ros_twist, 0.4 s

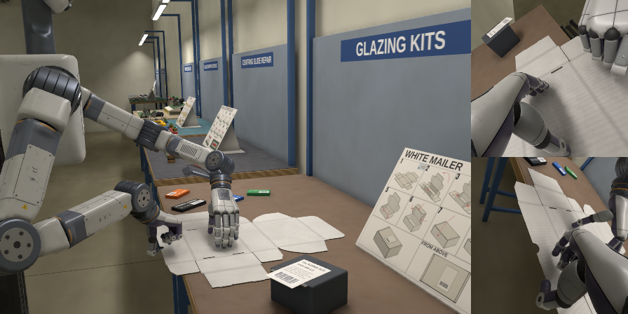R 308 -133 13, 7 6 -100, 76 64 9, 27, tips 16 17 107, 16 76 107, 6 43 74, -10 40 66, -21 39 60. L 462 -116 21, -18 -1 -98, 8 100 -2, 96, tips 15 12 123, 21 -106 124, 4 -106 125, -12 -107 122, -28 -104 102. Base. Camera 92 -1280 480, 35 92 -18, 93 -36 -3

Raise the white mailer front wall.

right_twist: {linear: {x: 0.000, y: 0.000, z: 0.000}, angular: {x: 0.00, y: 0.00, z: 0.00}}
right_gripper: {position: 0.028}
right_thumb: {thumb_x: 0.000, thumb_y: 0.000, thumb_z: 0.000}
right_index: {index_x: 0.000, index_y: 0.000, index_z: 0.000}
right_middle: {middle_x: 0.000, middle_y: 0.000, middle_z: 0.000}
right_ring: {ring_x: 0.000, ring_y: 0.000, ring_z: 0.000}
right_little: {little_x: 0.000, little_y: 0.000, little_z: 0.000}
left_twist: {linear: {x: 0.000, y: 0.000, z: -0.047}, angular: {x: 0.00, y: 0.00, z: 0.00}}
left_gripper: {position: 0.096}
left_thumb: {thumb_x: 0.000, thumb_y: 0.000, thumb_z: 0.000}
left_index: {index_x: 0.000, index_y: 0.000, index_z: 0.000}
left_middle: {middle_x: 0.000, middle_y: 0.000, middle_z: 0.000}
left_ring: {ring_x: 0.000, ring_y: 0.000, ring_z: 0.000}
left_little: {little_x: 0.000, little_y: 0.000, little_z: 0.000}
cmd_vel: {linear: {x: 0.000, y: 0.000}, angular: {z: 0.000}}
